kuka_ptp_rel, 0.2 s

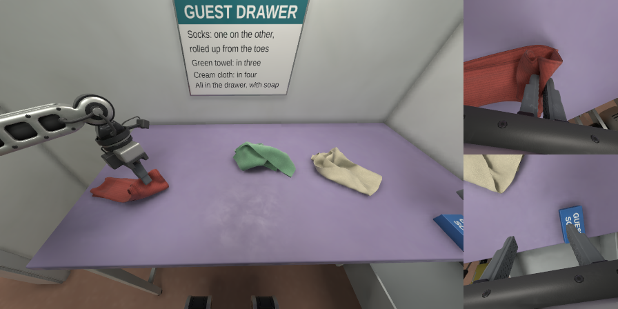R joints 109 109 -92 112 -90 95 3, 297 -514 976, 20 0 -98, 0 -100 0, 70. L joints 82 62 -86 105 -82 86 9, 405 251 889, -12 -19 -97, -54 -81 23, 8. Torso joints 369. Base. Head 0 43. Camera 123 0 1247, 73 0 -68, 0 -100 0

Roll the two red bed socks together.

L: PTP_REL {A1 -2.05, A2 1.98, A3 1.34, A4 -6.23, A5 6.54, A6 -0.59, A7 -4.42}
L: GRIP(6.2)
